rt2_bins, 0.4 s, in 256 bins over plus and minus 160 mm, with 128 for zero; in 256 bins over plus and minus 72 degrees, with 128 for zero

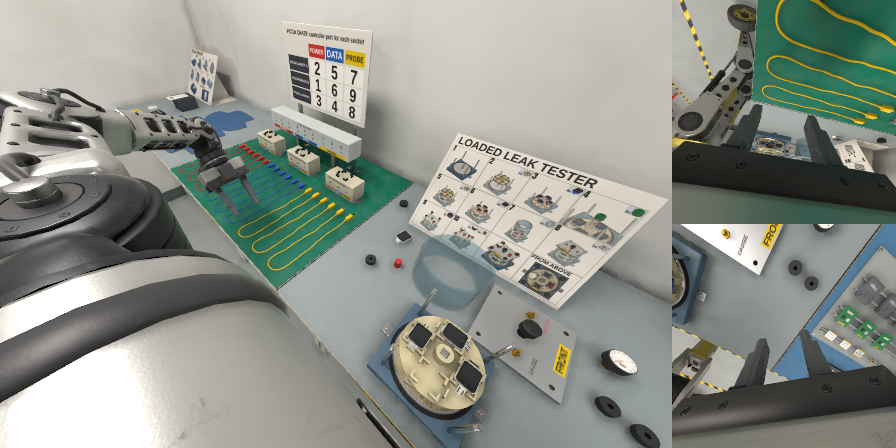R 399 -290 199, 0 0 -100, 71 -71 0, 40. L 250 570 130, 5 -59 -80, 100 8 1, 54. Base. Head 45 46. Camera 95 57 543, 49 49 -72, 71 -71 0

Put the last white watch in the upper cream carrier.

0 128 128 128 128 128 128 163 128 128 128 128 128 128 129 138 128 128 128 128
